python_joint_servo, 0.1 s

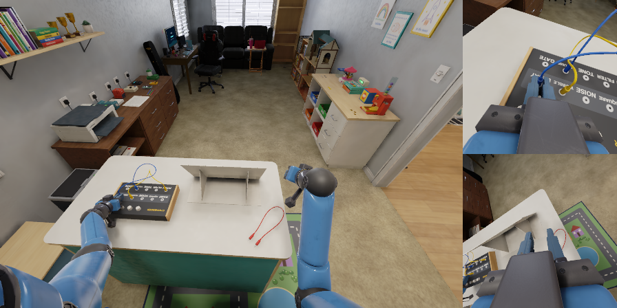R joints -2 14 132 0 -101 22, 553 -202 365, 71 2 -71, -24 -93 -27, 30. L joints 47 35 34 61 -34 -79, 603 630 79, 83 16 -54, 18 -98 0, 11. Torso joints 792. Base. Camera 89 2 887, 74 5 -67, 6 -100 0
right.servo_j([-0.032, 0.247, 2.295, -0.001, -1.771, 0.386])
right.gripper.move(0.030)
left.servo_j([0.825, 0.606, 0.595, 1.071, -0.602, -1.380])
left.gripper.move(0.011)
torso.move(0.792)
base.move(0.000, 0.000, 0.000)

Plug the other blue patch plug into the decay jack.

right.servo_j([-0.042, 0.255, 2.283, -0.010, -1.770, 0.390])
left.servo_j([0.813, 0.675, 0.466, 1.027, -0.576, -1.363])
left.gripper.move(0.001)
